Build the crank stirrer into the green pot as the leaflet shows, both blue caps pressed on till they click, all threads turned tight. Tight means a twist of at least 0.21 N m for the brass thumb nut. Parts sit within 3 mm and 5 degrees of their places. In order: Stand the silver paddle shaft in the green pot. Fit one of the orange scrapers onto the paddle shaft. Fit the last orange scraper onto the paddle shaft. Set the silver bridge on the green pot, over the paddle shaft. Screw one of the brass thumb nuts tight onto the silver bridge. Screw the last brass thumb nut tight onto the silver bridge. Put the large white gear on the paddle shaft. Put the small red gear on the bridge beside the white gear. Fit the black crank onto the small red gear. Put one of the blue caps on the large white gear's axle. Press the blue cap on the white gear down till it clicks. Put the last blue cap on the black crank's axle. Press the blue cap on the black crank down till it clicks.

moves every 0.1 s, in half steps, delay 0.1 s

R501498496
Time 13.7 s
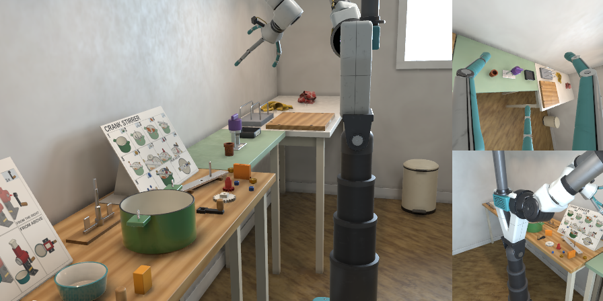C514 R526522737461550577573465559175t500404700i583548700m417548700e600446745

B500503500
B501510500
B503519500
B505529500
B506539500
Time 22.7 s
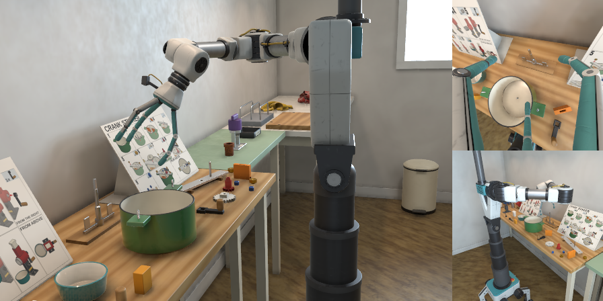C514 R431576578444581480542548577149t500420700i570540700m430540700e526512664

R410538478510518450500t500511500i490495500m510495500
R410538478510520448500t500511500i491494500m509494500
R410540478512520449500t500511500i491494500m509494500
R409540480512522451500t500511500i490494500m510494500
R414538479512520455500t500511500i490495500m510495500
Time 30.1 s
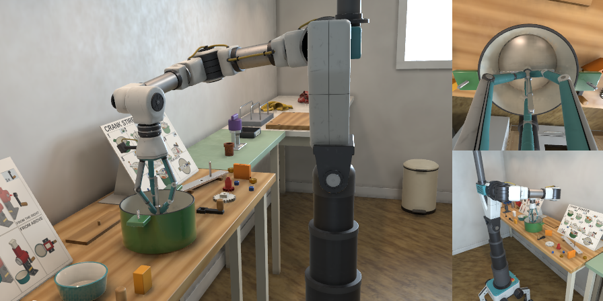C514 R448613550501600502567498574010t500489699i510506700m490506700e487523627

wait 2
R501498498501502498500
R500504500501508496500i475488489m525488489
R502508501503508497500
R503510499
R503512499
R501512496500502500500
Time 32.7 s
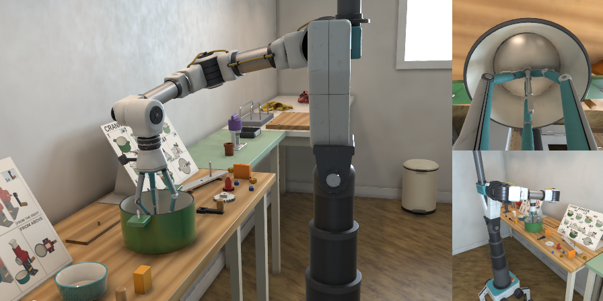C514 R448621551503600502570496571014t500487699i512507700m488507700e487528625

R501408496t500492500i506504500m493504500
R501380498t500489501i509505500m491505500
R502360501500502500500
R505358515499504497500i504502500
R511388551492514497500
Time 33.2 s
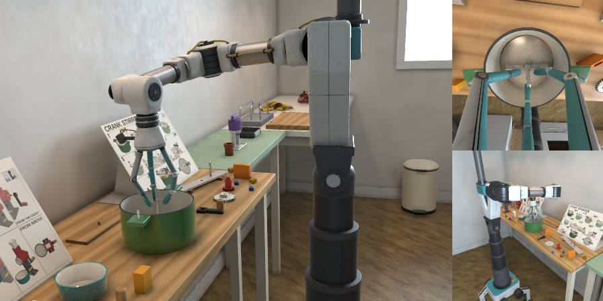C514 R448603551503600502571496571035t500476699i520512699m479512700e486518627

R518432590485522495500t500499500
R525484624479530492500
R528518640476534491500
R529540647476536491500
R529548647476538489500e630532605
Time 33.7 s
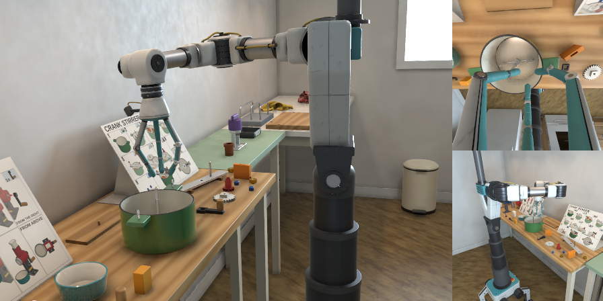C514 R452591567506600492580500560038t500475699i521513699m478513700e500515645

R530552645477538487500
R529554643478536485500
R527558631480534486500
R524560615483528489500
R517560581488520491500
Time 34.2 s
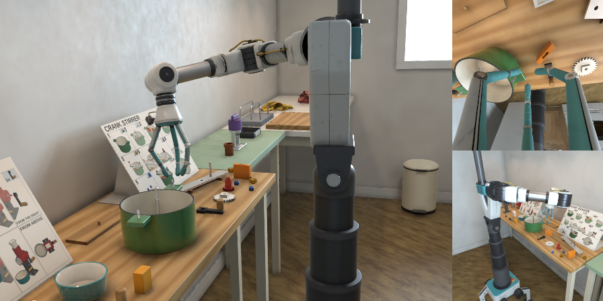C514 R457601595510596474592501538038t500475699i521513699m478513700e524521662

R512554549493512495500
R505536521
hold
hold
hold
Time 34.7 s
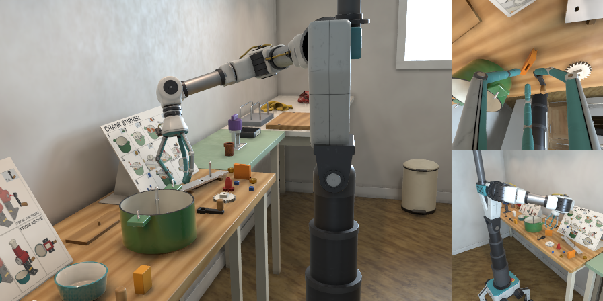C514 R460611605511594467596500529038t500475699i522513699m478513700e532525665

hold
hold
R501498496
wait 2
R498514499
R495530502500498500500
R495548502
R497558501
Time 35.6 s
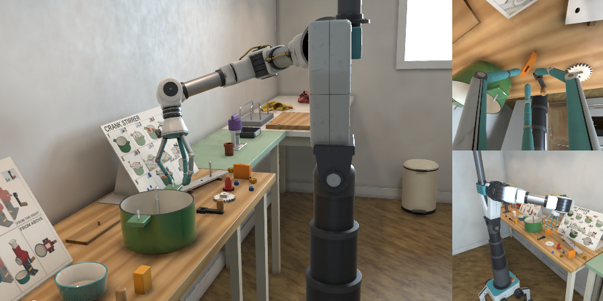C514 R459613606510594467596500530038t500475699i522513699m478513700e531526665

R500554500
R500542500
R501524498
hold
hold
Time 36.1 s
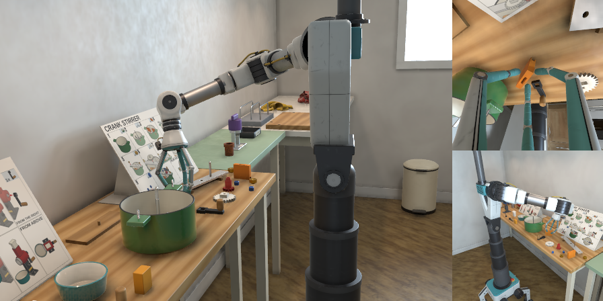C514 R459623606511594467595500530038t500475699i522513699m478513700e530530663

hold
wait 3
Rt500504500i496498500m504497500
hold
Rt500504500i496497500m504497500
Rt500504500i496497500m504498500
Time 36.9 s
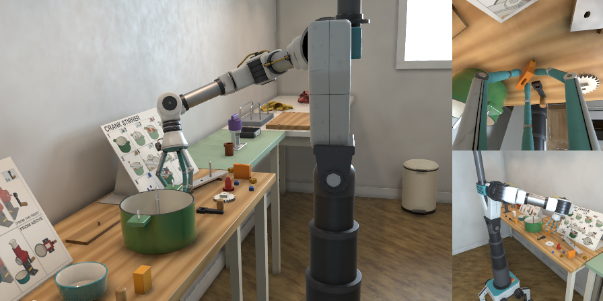C514 R459623606511594467595500530031t500478699i519511699m481511700e530531663

Rt500504500i496498500m504498500
Rt500504500i496498500m504498500
Rt500504500i496498500m504498500
Rt500499500i496497500m501500500
Rt500499500i496497500
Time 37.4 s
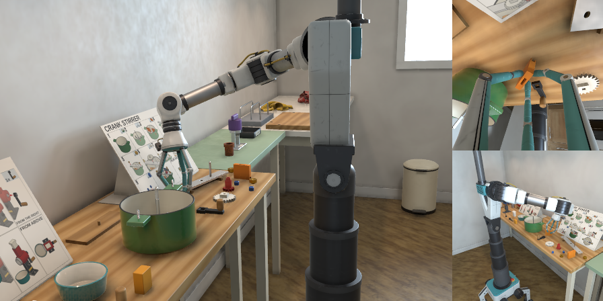C514 R459623606511594467595500530020t500483700i513508700m486509700e530530663

Rt500504499i497497499m504497499
Rt500513496i490493495m513492495
Rt500520493i482489491m521487491
Rt500521492i479486490m520486490
Rt500521492i484486492m514485492
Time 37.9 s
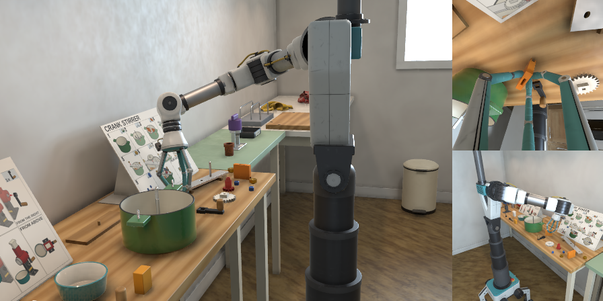C514 R459623606511594467595500530009t500484699i506507697m495507697e530530663

R501486498t500520493i487485493m512485493
R501464498t500519494i488484493m512484493
R501430498m511484493
R501396496e512454515
R501370492t500520493i489484493m510483493
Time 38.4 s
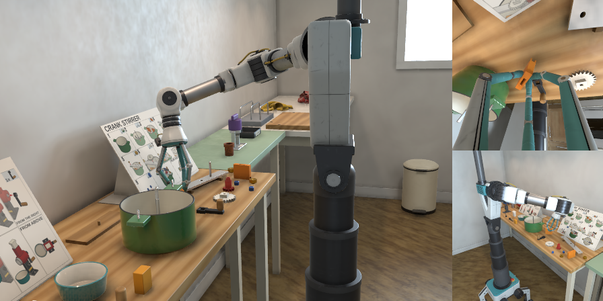C514 R458617606511594467595500530009t500484699i505506697m495506697e530529664

R502358484502502501500
R497360461502508501500i490483493
R494372430502516501500
R490394400503524499500i491483494m509483494
R488418376503530499500
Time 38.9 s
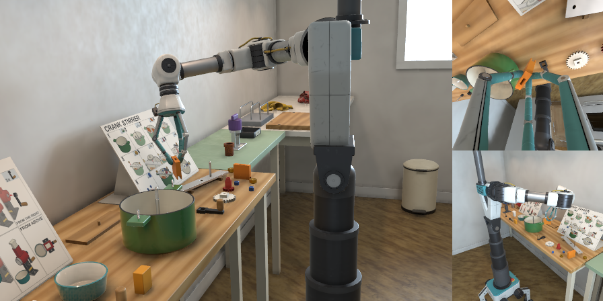C514 R457592600508594468597500525009t500483699i505505697m495506697e530519666

R484436362502534501500t500521492i491483494m508483494
R485450354500536500500
R484454351499538502500i492483494m507483494e428478457
R484456351497538501500
R485458350497538501500i493484494m506483494
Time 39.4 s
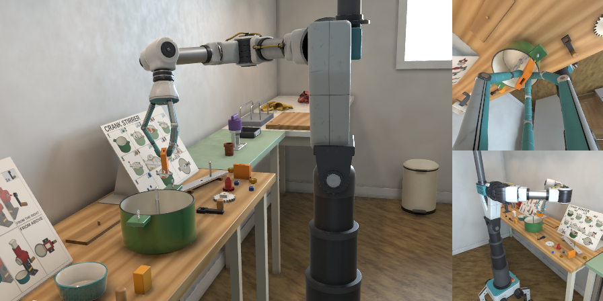C514 R453580573500595468600500502008t500482699i506504697m495505697e517515659

R485464350497538501500
R485488356497536501500t500523492i494483495m505483495
R487526367497534501500
R490570394498526499500
R496608430498518499500e466546460
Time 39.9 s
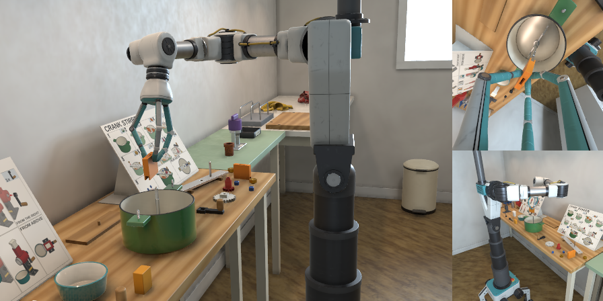C514 R449578546492594468598501478009t500482699i506504698m494504698e501511646

R499628463
R502632484
R503616492497502501500
R503592497
R503562497
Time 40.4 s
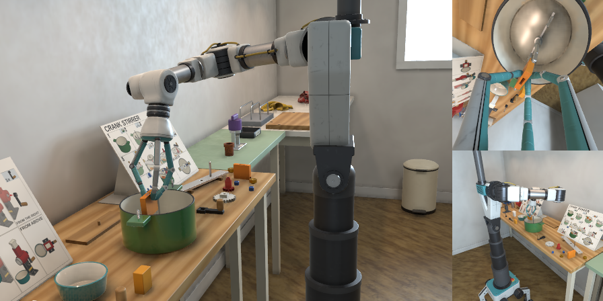C514 R448602539491594467596500472009t500482699i506504698m494504698e496522640

R503534499
hold
hold
hold
hold
hold
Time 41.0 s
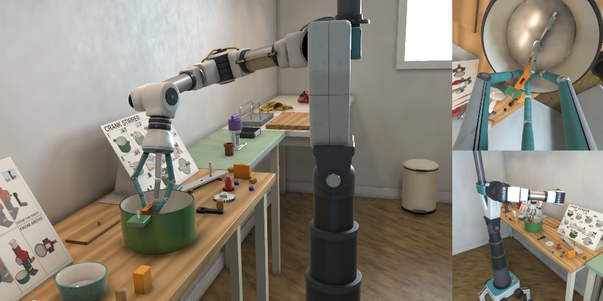C514 R448608539490594467596500472009t500482699i506504698m494504698e497526640

hold
R501498498501498503500
R502502501500494506500
R502506501499492508500
R502510501500494506500
R503512499
R501514498
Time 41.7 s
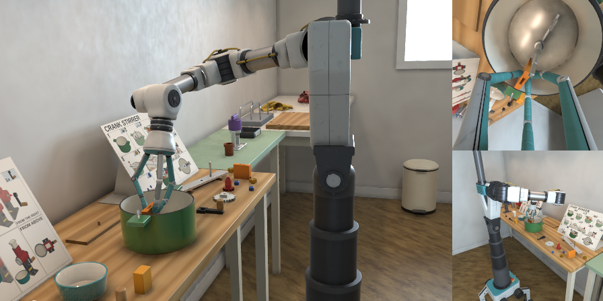C514 R448609540488593466597503475009t500482699i506504698m494504698e498527641

R501514498
R501514498
R501512498
R503512497
R503512497t500524491i495483495
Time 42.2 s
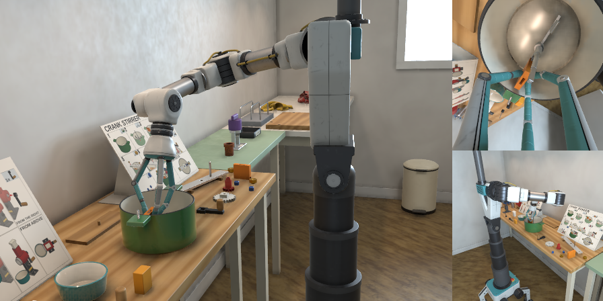C514 R448612540488594467597504475009t500482699i506504698m494504698e498528641

R503514497
R501514498
R501514498
R501514498
R501514498
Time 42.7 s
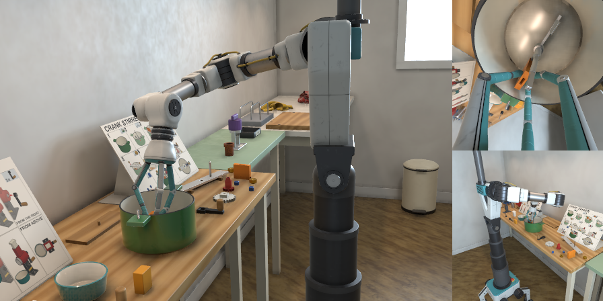C514 R448615540488593467597504475009t500482699i506504698m494504698e498530640

R501514498
R501512498
R503512497
R503512497
R503514497
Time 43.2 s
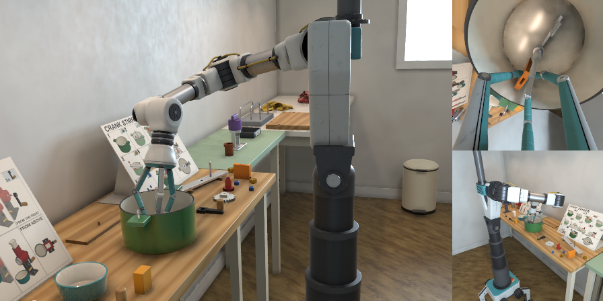C514 R448618540488594467597504475009t500482699i506504698m494504698e498532640

R501514498
R501514498e502502501
R501514498
R503510499
R503508499
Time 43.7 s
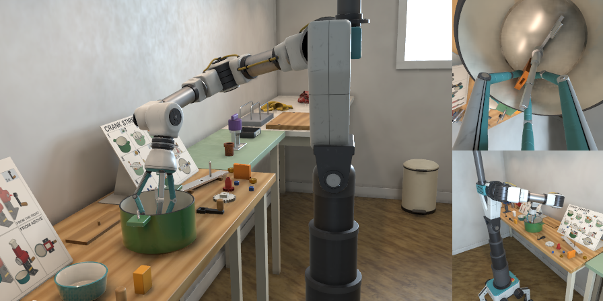C514 R447621540488593467597504475009t500482699i506504698m494504698e498533639

hold
hold
R501500498
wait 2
Rt500515495i496492497m504492497
R503496499t500503500i499498500m501498500
R503492499t500499500i501500500m499500500
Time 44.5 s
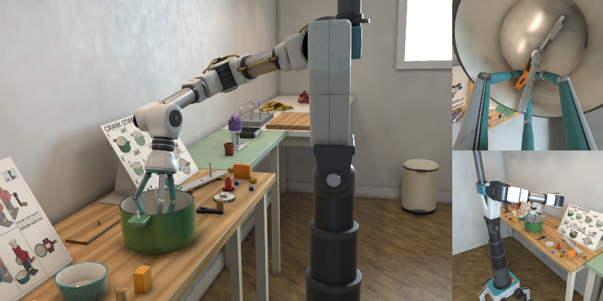C514 R448622540488593467597504475009t500482699i506505698m494505698e498533639

R503486499t500498500i502500500m499500500
R501468496i502501500m498500500
R501444496t500499500i503501500m497501500
R504410499502498501500t500493500i511505501m488506501
R507382505t500491500i513506501m487507501
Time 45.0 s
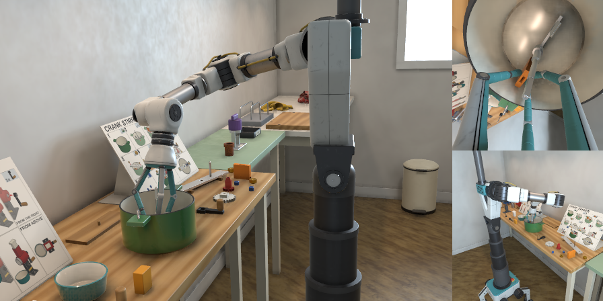C514 R448617540488594467597504475016t500478699i509506698m491506698e498531640

R511362517503494503500t500495500m490505501
R518358528505492504500t500501500e517422534
R525362548508488507500t500503500i502501500e535420549
R535372566510482508500t500503500
R545394587513478511500m499500500
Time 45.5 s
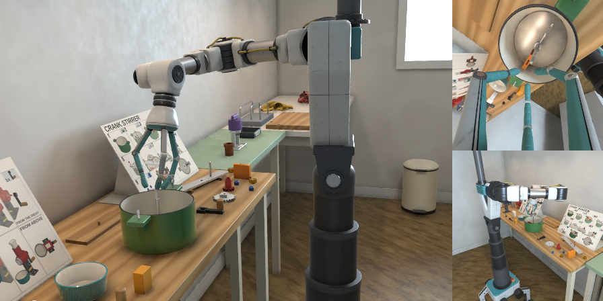C514 R450591545486594469598508480037t500474699i521512699m479512699e500518645

R555418605515472512500
R561448618519468513500
R567472627520466514500
R568498629521466512500
R568514629521466512500e632498570
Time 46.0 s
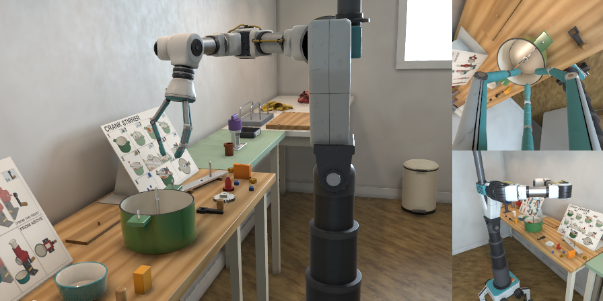C514 R461578568483596476598518501037t500475699i522513699m478512699e517509659

R566526628522466510500e636502560
R566534628522466510500e644506555
R564538628522466510500e649510546
R567540627522466510500e655510537
R565540626522466510500
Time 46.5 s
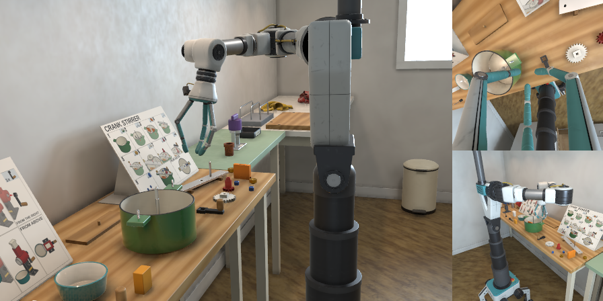C514 R474584594480597486594523526037t500475699i522513699m478512699e543509671

R567540627523466508500
R566540628523468506500
R566540628523468506500
R565540626523466506500
R566540628523466506500
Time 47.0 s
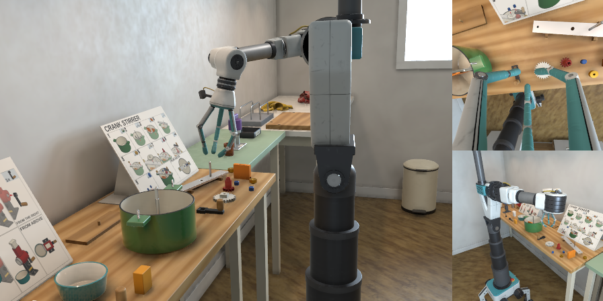C514 R486593621476597495584523550037t500475699i522513699m478512699e573511674

R566540628523466506500
R566540628524466504500
R566540628524466504500e619492465
R566540628526466503500e609494463
R566540628526466503500e597494461
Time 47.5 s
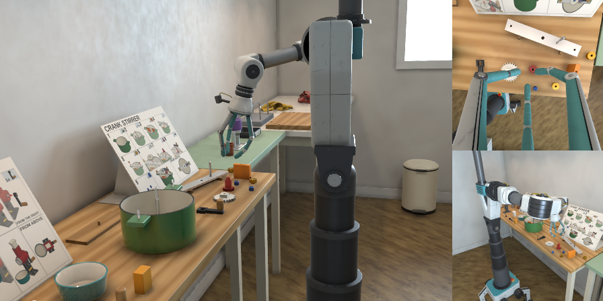C514 R498600644474596503571517569037t500475699i522513699m478512699e599510669

R565538626525468503500e584490463
R562538621523470502500e570490466
R558534610523472502500e553492471
R546528589519476501500
R535520566515482499500
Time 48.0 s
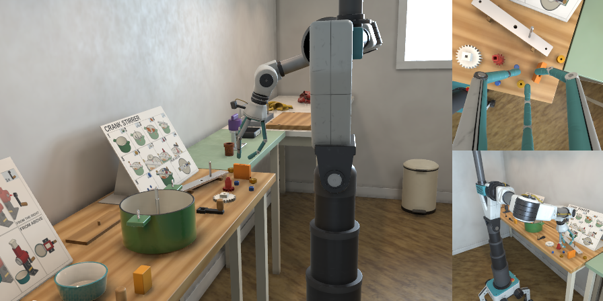C514 R511609672470595513552505585037t500475699i522513699m478512699e615508662

R520510539
R510504519
R505500504502498501500
hold
R501498496
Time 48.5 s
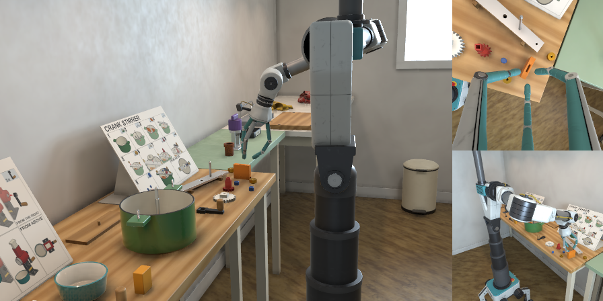C514 R514611679469594516547501588037t500475699i522513699m478512699e618507660

hold
R499498497
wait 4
R497498497
hold
hold
hold
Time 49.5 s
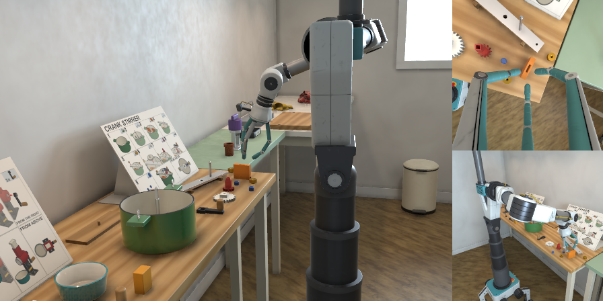C514 R514611679469594516547501588037t500475699i522513699m478512699e618507660

hold
R494512500
R488528504501498498500
R485546505
R487554506
R493552502
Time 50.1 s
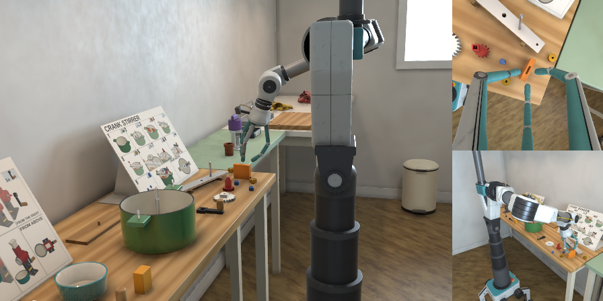C514 R513614679469594515546500589037t500475699i522513699m478512699e615508662

R496542501
R499526497
hold
R501502498502500501500
R501498496
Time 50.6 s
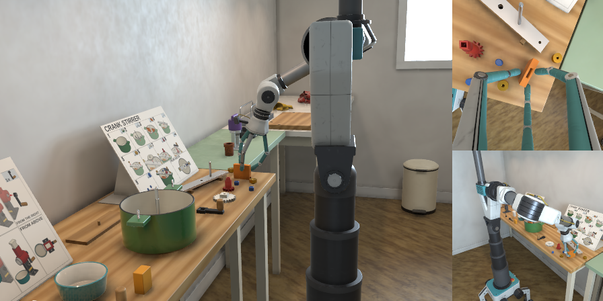C514 R512623680470594515546500589037t500475699i522513699m478512699e610508664

hold
hold
hold
Rt500505500i496498500m504498500
hold
Rt500505500i496498500m504498500
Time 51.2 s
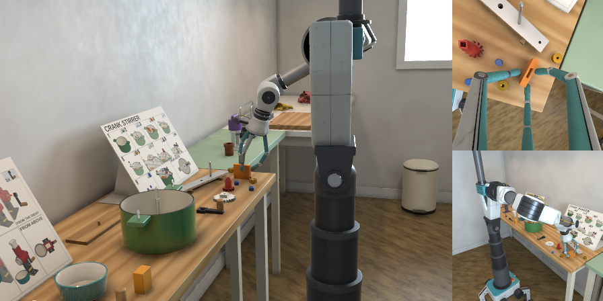C514 R512623680470594516546500589035t500476699i521512699m479512699e610508664

Rt500505500i496498500m504498500
Rt500505500i496498500m504498500
Rt500505500i496497500m504498500
Rt500499500i496497500m504497500
Rt500499500i496497500m499500500
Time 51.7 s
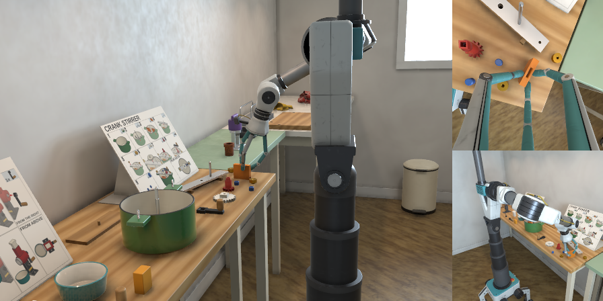C514 R512623680470594516546500589022t500483700i515510699m485509699e610508664

Ri496497500m499500500
Rt500506498i497497498m505497498
Rt500513496i488492495m515491495
Rt500519493i480487491m523487491
Rt500520492i479485490m519486491
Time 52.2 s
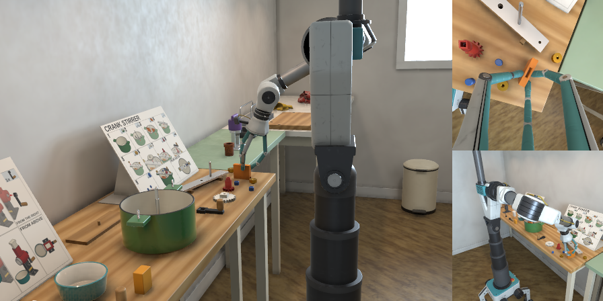C514 R512623680470594516546500589015t500484699i511508699m490508698e610508664

Rt500522492i485485492m513486493
R501484498t500520493m511485493
R501462498i487484492e518502492
R495436485500504500500i488483492m510484493e521502489
R482416462498510499500e521502490
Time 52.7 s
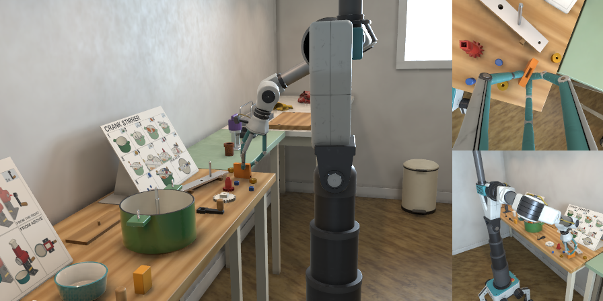C514 R512622680470594516546500589009t500485699i505507698m495507697e611508664

R467414428496520499500i488482492m509483493e492504504
R452428399495530496500e456508520
R441444376495538496500i483487491m516487492e421510535
R434456365496542494500e389514542
R432460360495546496500
